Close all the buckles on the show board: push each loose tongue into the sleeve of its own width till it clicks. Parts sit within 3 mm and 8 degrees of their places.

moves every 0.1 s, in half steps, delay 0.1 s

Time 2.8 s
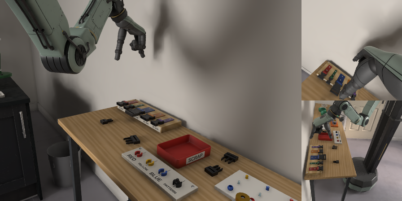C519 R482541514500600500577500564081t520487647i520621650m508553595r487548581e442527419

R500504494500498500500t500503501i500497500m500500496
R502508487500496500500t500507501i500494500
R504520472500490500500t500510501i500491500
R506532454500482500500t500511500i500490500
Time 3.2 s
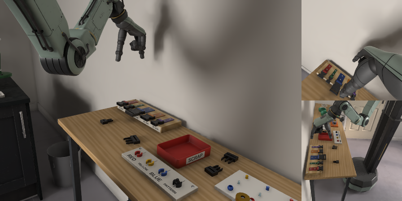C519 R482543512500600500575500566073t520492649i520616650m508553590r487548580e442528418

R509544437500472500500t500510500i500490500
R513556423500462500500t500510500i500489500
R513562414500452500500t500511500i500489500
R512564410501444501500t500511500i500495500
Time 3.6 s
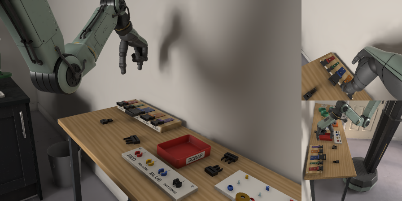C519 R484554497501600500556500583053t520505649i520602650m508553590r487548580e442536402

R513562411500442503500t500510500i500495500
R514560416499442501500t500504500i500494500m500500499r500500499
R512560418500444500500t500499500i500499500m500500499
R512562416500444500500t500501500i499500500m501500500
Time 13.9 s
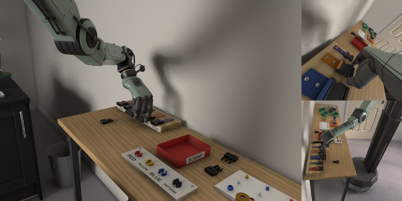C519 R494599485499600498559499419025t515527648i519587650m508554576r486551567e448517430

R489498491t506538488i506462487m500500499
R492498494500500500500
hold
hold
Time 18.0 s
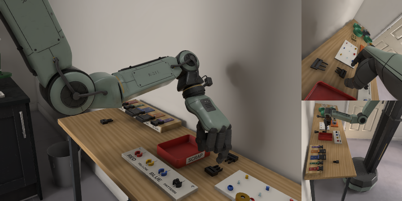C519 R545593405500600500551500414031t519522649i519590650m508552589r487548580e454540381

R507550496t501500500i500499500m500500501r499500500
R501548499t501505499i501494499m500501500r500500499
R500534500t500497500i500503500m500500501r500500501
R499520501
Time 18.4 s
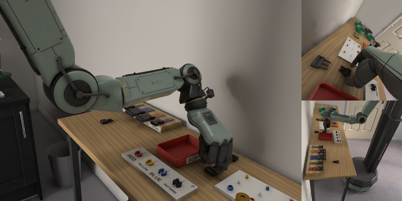C519 R547603404499600500551500414024t520526648i520586650m508552589r486548579e456539382

Ri499503501
R500502500
hold
Ri499502500
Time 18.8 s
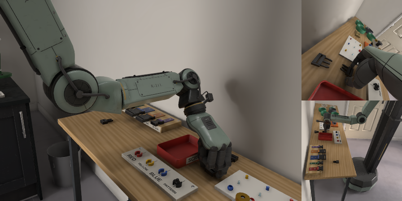C519 R547605404500600500551500414026t520525648i520586650m508552590r487548580e456539382

Rt500502500i500499500
Rt499505500i500496500
hold
Rt500504500i501495500
Rt500503500i500495500
Rt500503500i500494500
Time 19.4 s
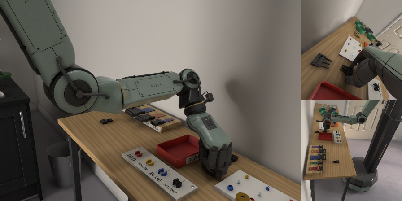C519 R547605404500600500551500414020t519529648i520585650m508552590r487548580e456539382

Rt500503500i500494500
Rt500503500i501493499
Rt500503500i501492499
Rr500500499
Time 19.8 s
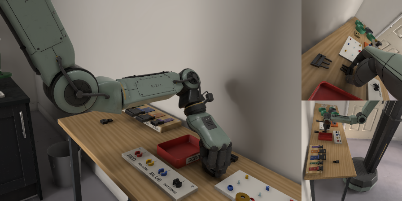C519 R547605404500600500551500414016t519532649i520582651m508552590r487548580e456539382

Rt501510498i502487497m500500497r500500497
Rt502517495i503481494m500499496r500500496
Rt502519495i503480494
Rt502520494i503480494m500500496r500500496
R499500501t502519495m500500496
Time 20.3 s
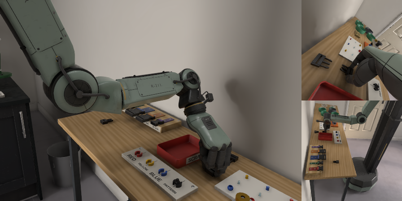C519 R547605404500600500551500414013t520533648i520579650m508551586r487548576e456539382

R499492501m500500496r500500497
R499478501m500500496r500501497
R496454504
R487434512m500500496r500501497
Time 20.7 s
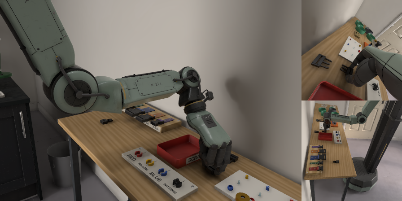C519 R547603404500600500551500414013t520533648i520579650m508552581r487549572e456540381

R466428534
R446434556500498500500m500501498r500501497
R431452570500496500500
R422472581499496501500m500502499r500501498
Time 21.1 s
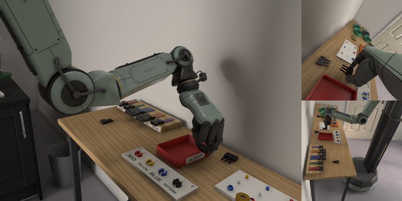C519 R540588411501600501551500414014t520533649i520579650m508552577r486550569e452540383

R418486585500494500500
R418494585503490497500
R416502583507488496500
R415506582509488495500
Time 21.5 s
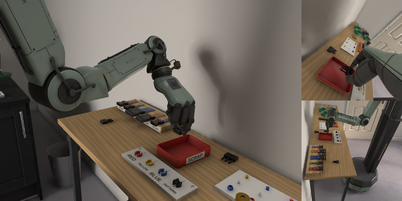C519 R522584429503600501556499417014t520533649i520579650m508554576r486551567e446541386

R415510582510488496500
R418516585510490499500
R425528586506494503500
R436536584501498504500
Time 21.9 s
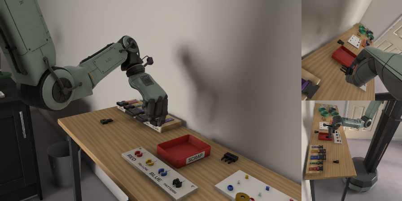C519 R504586448506600507563502422015t520533649i520579650m508554576r486551567e440541389

R461538566494502508500
R485540549490508510500
R500536535488508508500
R505528520494504505500
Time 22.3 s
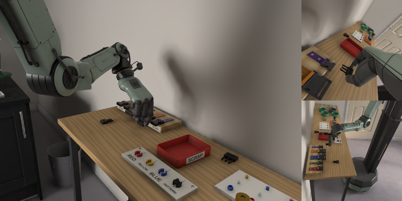C519 R495594462502600503561501421015t520533649i520579650m508554576r486551567e441537402

R507518510
hold
hold
hold
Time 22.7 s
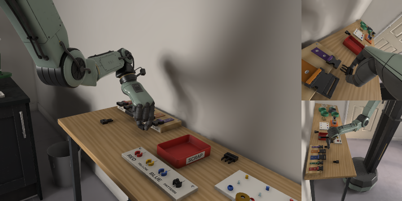C519 R496599465500600500559500419015t520533649i520579650m508554576r486551567e443534408

hold
R503502503500502500500
R505500506500504500500
R508500506
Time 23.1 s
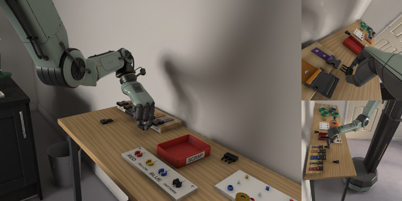C519 R496599465500600500559500419015t520533649i520579650m508554576r486551567e444533408

R508500506
R508500506
R507500505
R507500505
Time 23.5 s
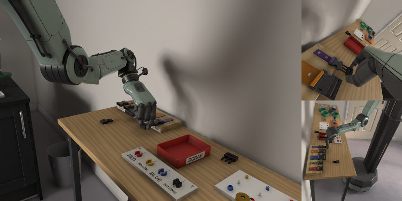C519 R498599467500600500558500418015t520533649i520579650m508554576r486551567e445532410

R507498505
R506500503
R501500501
hold
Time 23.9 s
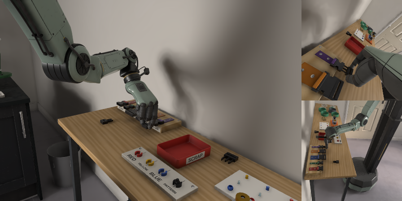C519 R499599468500600500558500418014t520533648i520579650m508554576r486551567e446531411

hold
R507500505t503524492i504477493r500501500
R515500510t504535486i506466487r500501501
R518498513t505537486i507464486r500501500
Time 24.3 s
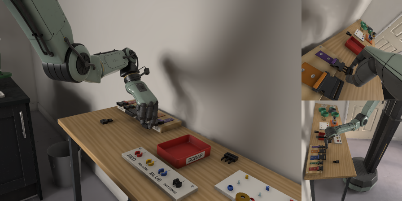C519 R500599468500600500558500418014t520533648i520579650m508554576r486551567e446531412

R518500513t505536486i506463485
R517500512
R518498511
R521498514
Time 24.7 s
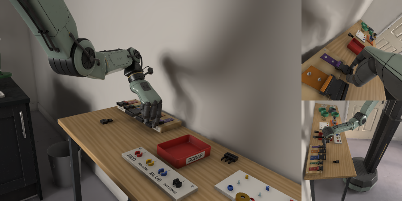C519 R503599471500600500558500418013t519534648i520579650m508554576r486552567e449528416

R523500516
R522500515t506536486i507462484m500500499
hold
hold
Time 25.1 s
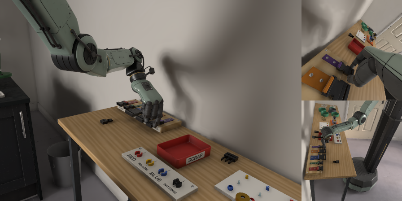C519 R504599472499600499557500418013t514534648i520579650m508554576r486552567e450526418

R517498512
R514498509
R503500500
R489500491
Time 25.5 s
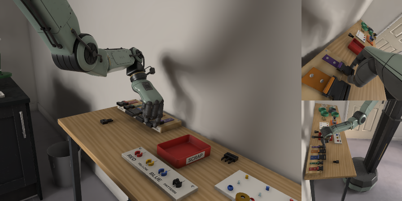C519 R504599472499600499557500418013t513534648i520579650m508554575r486552567e450526418

R489500491
R495500494
hold
hold
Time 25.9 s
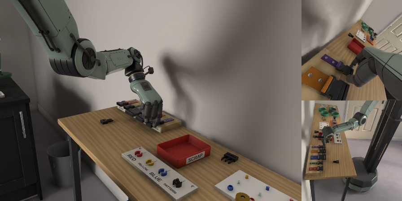C519 R503599471500600500557500418014t517534648i522578650m508554575r486552567e449528415

R499500499t502519495i502480494
R503500500t499500500i500499500
R503500500t500499500i500501500
hold
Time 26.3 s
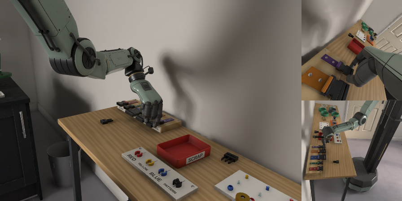C519 R504599471500600500558500418015t517533649i522579651m508554575r486552567e449528416

Rt501500500
R500498500i500501500
R499488499t500496500i499504500m500500501r500500501
R497476494t501494499i498506499m500499506r500498505
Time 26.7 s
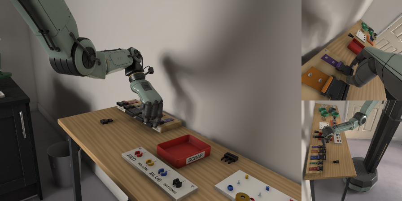C519 R504599471500600500558500418018t517531649i522581651m508554575r486552567e449528416

R502458485503498497500t502496500i498504499m500498509r500499506
R511442474506496495500i499501499m500498509r500499506
R537444452506496492500i499499500m500500507r500499506
R565458432503498492500t501501500m500501505r500498505
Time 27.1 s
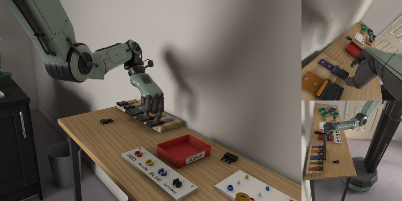C519 R504590468502600503559501419024t519526648i520586650m508552584r486551573e447532410

R585478421506498489500m500500503r500498504
R593494421508498485500m499501502r500499503
R592504420511496482500
R592506420512494481500
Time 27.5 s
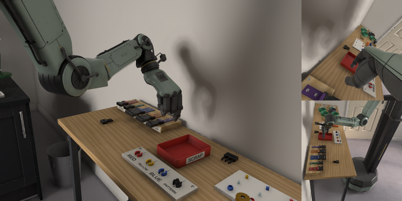C519 R522584452510599508561500421023t520527648i520585650m508552589r487548579e448537397

R592506420511494479500
R592506420511494479500
R594510421509496481500
R592510423509496481500
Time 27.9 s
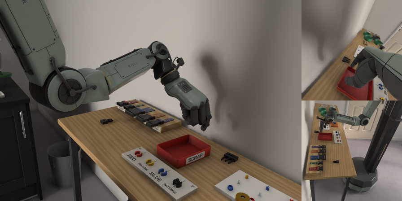C519 R543585435522596518565499424023t520527648i520585650m508553589r487548580e448541384

R580514431508496485500
R564520443506498489500
R544522465
R522524482
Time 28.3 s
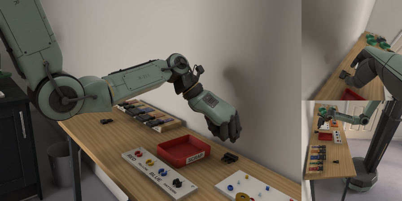C519 R561588420531592524567497425023t520527648i520585650m508553589r487548580e449542378

R509516495500500497500
hold
hold
hold
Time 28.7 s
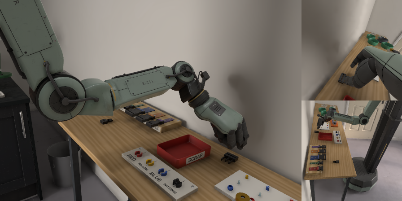C519 R564591418532591524567496425023t520527648i520585650m508553589r487548580e450542377

hold
Rt500504500i500496500
hold
Rt500504500i501495500
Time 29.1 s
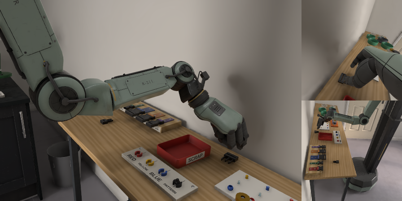C519 R564591418533591524567496425022t520527648i520585650m508553589r487548580e450542377

Rt500504500i501495500
Ri501495500
Rt500503500i500495500
Rt500503500i500495500
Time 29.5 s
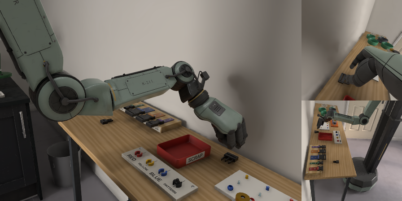C519 R564591418533591524567496425014t520533649i521578650m507553589r487548580e450542377

Rt500504500i500495500
Ri500495500
Rt499504500i500495500
Rt499504500i500495500
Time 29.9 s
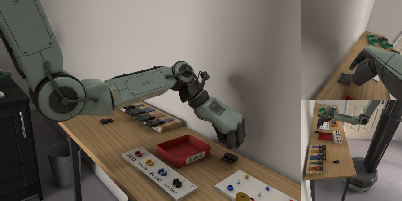C519 R564591418533591524567496425007t520537649i521572650m507553589r487548580e450542377

Rt500504500
Rt500504500i500498500
Rt500504500
Rt500504499i501495499r500500499
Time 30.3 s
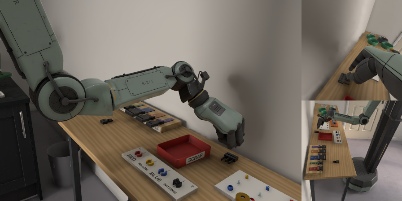C519 R564591418533591524567496425000t520542649i522568650m507553589r487548580e450542377

Rt500499500i500499500r500500499
Rt500501500i500501500r501500500
Rr500500501
hold
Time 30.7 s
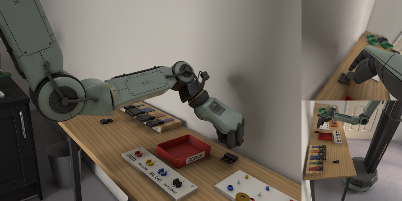C519 R564591418533591524567496425000t520543648i522567650m507553589r487548579e450542377

hold
R504502502
R513506505
R524514511
R531524515
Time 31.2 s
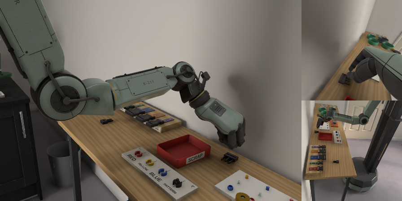C519 R565592419533591524567496425000t520544648i522568650m507553589r487548580e451541378

R525534512
R511544506
R501538501
R500524500
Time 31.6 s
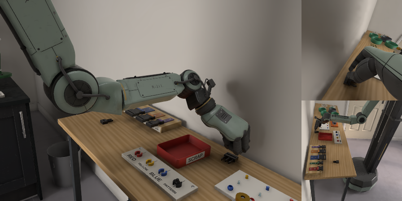C519 R570599421532591524566496425000t520545648i522568650m507553589r487548580e456539381

R500510500
hold
hold
R497504497
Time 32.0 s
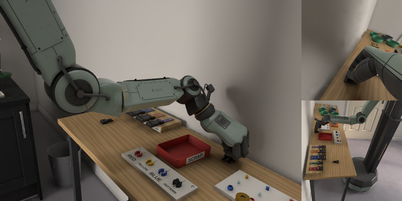C519 R570602421533591525567496425000t520545648i522568650m507553589r487548580e457539382

R493504493t499499501
R489502488
R485502484
R485504481t498499500
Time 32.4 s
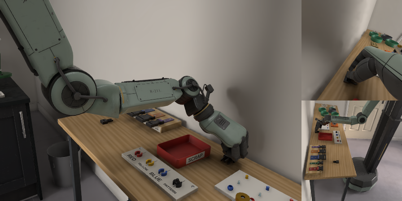C519 R569602419533591525567496425000t521545649i522568650m507553589r487548580e455540380

R486504483t497499500
R485504484
R485504481
R485504481t496498500
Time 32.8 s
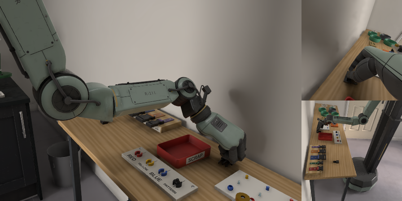C519 R566602416533591525567496425000t521545649i522568650m507553589r487548580e451541378

R485504481
R485504481
R486504483
R488504487
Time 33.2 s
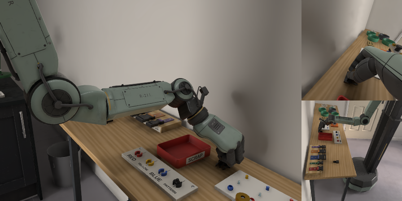C519 R563602412533591525567496425000t520544649i522568650m507553589r487548580e448543375

R490504490
R495498494t497499500
R497494497
hold
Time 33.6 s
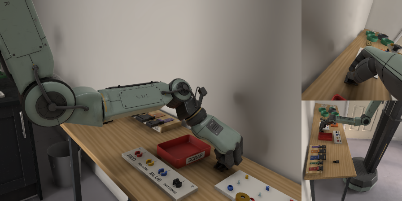C519 R561602410533591525567496425000t517544649i522568650m507553589r487548580e446543373

Rt502500500
Rt502501500
Rt502501500
R500498500t501499500i500502500
R500492500t501495500i499505500
R500486500t501491500i499509500
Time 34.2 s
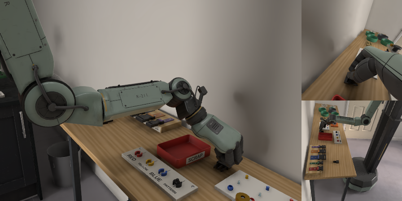C519 R561601410533591524567496425000t519544649i522568650m507553589r487548580e446543373

R497476500t500489500i498511500
R496466501499500501500t500488500i499511500
R490468501490500512500t500489500i499511500
R487474504479500525500t500490500i499510500
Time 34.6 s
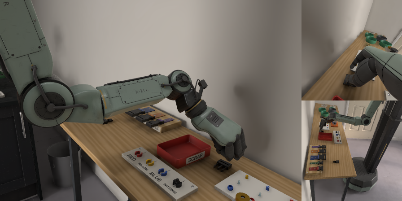C519 R560595410531592523566496425017t519531649i520581650m507553590r487548580e445543373

R486482505476500530500
R486488505478500532500
R487492504481500529500
R489494502485500522500
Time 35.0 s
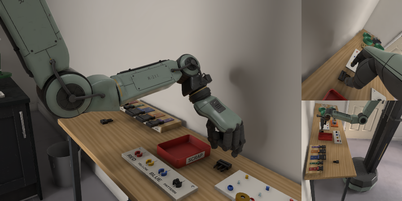C519 R556592410510599507567498426029t519523649i520589650m507553590r487548580e453541379

R490496501490500515500
R492496500494500508500
hold
R500500500499500501500
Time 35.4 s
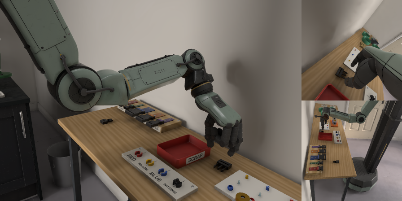C519 R554591410501600500567500426029t519523649i520589650m507553590r487548580e458539383

R500500500
hold
R501500501t500499500i500501500
R506504503t500498500i500502500
R514512506
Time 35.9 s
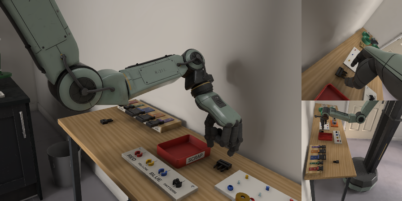C519 R554591410500600500567500426029t519523649i520589650m507553590r487548580e458538383

R524524511
R531536515500498500500
R521548511
R507552505
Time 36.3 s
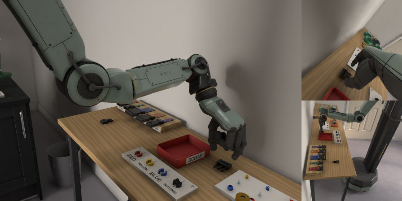C519 R558596413500600500567500426032t519521649i520591650m507553590r487548580e463536386

R500542500
R500524500
R500510500
hold
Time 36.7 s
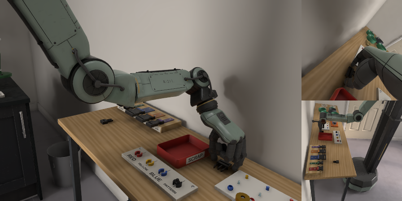C519 R560605413500600500568500426032t519521649i520591650m507553590r487548580e464535387

hold
Rt501504500i500496500
Rt501506500i500495500
hold
Rt500505500i500494500
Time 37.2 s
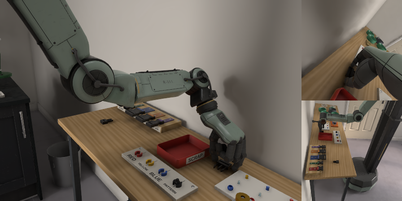C519 R560605413500600500568500426028t519524649i520589650m507553589r487548580e464535387

Rt500504500i500494500
Rt500504500i500494500
Rt500504500i501493500
Rt500505500i501493500
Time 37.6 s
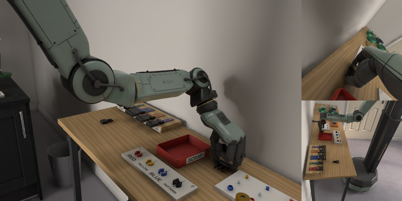C519 R560605413501600500568499426022t520528649i520586651m507553589r487548580e464535387

Rt500503499i501494499r500500499
Rt501510498i502487497m500500497r500500497
Rt501517495i502480494m501500496r500500496
Rt502519495i503480494
